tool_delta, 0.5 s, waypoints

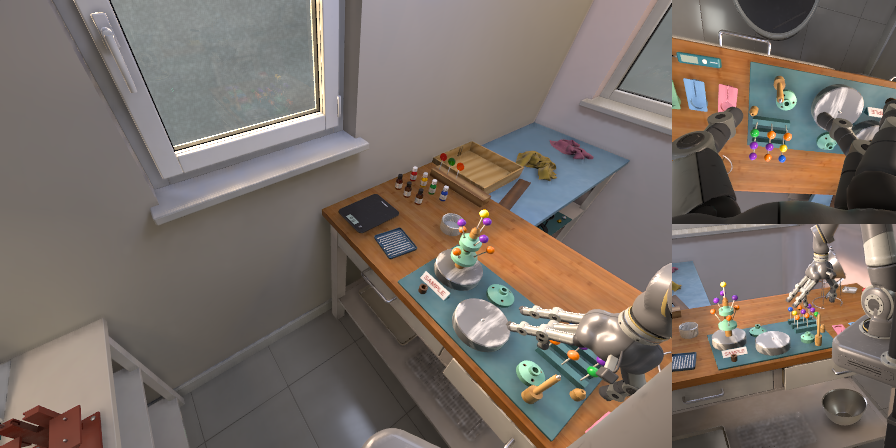R 501 647 239, -3 100 4, -65 -5 76, 103, tips 0 -69 176, 30 125 157, 0 57 178, -30 124 157. Base. Camera 871, 0 70 71, 100 0 0

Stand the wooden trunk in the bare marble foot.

R505494518500501504463t500517500i500500501m500477500r500500500 B500500500
